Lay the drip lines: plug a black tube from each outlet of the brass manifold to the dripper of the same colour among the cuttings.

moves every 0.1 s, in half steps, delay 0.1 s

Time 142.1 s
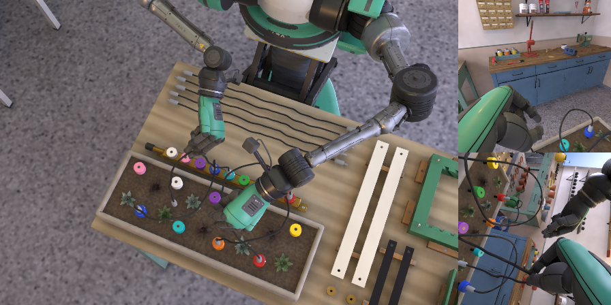C569 R461773355430555455554500416000t514541626i516556627m507545566r490542559l478541553e424736458 L475775319440578518550518585003t514466623i517440626m506457572r491459564l478460556e586757376

L464512518513532510500t500502501
L465512520513534510500r500500501l500500502
L460518524511534510500t500499500
L454524529510532509500t501499500
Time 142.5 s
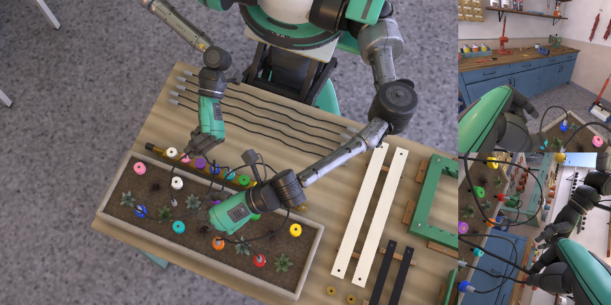C569 R461773355430555455554500416000t514541626i516556627m507545566r490542559l478541553e424736458 L468777324443572540568514572013t514473624i516434626m506456574r490460566l478460559e575766373

L446534537511530506500t501499500
L443538540510526507500
L455530533507520506500t500499500e444516512
L472518521504512505500
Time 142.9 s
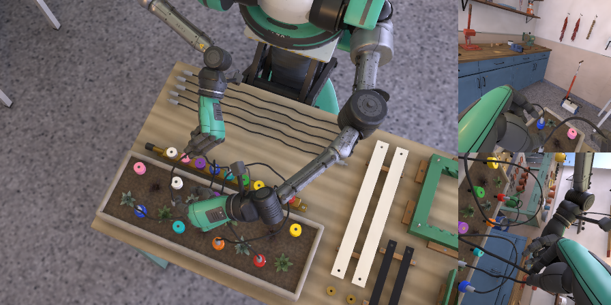C569 R461773355430555455554500416000t514541626i516556627m507545566r490542559l478541553e424736458 L457784332450565558582513556012t515472624i516434626m506456574r490460566l478460559e560773374

L490508511
hold
hold
hold
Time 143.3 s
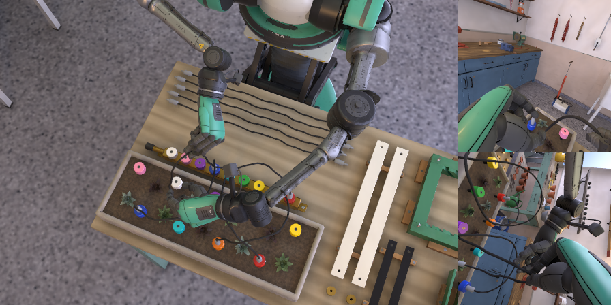C569 R461773355430555455554500416000t514541626i516556627m507545566r490542559l478541553e424736458 L453786335452563562585514551011t515471624i516434626m506456574r490460566l478460559e555775375

L490502513
L485502526502502499500
L483504531
L484502529
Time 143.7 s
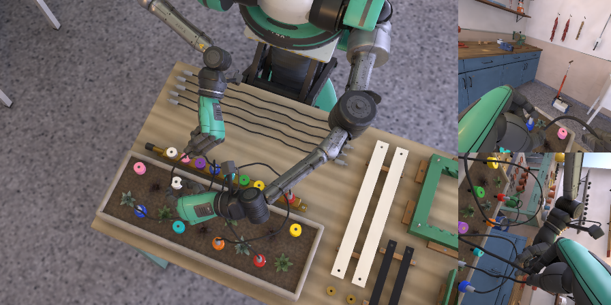C569 R461773355430555455554500416000t514541626i516556627m507545566r490542559l478541553e424736458 L452787337453563562585514551011t515471624i516434626m506456574r490460566l478460559e556775375

L489502525
L493502518
L496502511
hold
